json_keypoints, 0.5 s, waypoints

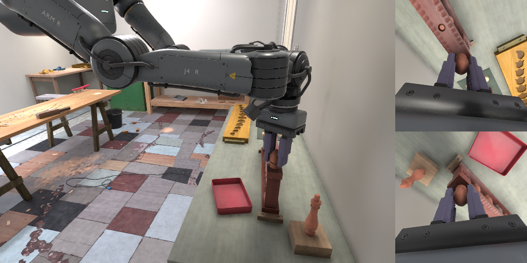R 629 -150 850, 0 0 -100, -82 58 0, 25. L 631 160 850, 0 0 -100, -75 66 0, 25. Base. Camera 570 -662 1123, -23 90 -38, 97 24 -3
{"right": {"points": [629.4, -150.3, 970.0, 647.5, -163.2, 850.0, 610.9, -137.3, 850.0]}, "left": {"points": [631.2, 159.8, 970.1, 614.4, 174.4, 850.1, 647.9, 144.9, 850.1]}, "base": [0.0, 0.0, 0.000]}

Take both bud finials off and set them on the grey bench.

{"right": {"points": [628.9, -150.5, 968.7, 638.0, -146.4, 848.7, 620.0, -155.1, 848.7]}, "left": {"points": [630.9, 158.9, 968.8, 621.3, 156.0, 848.8, 640.5, 162.7, 848.9]}, "base": [0.0, -0.2, 0.000]}
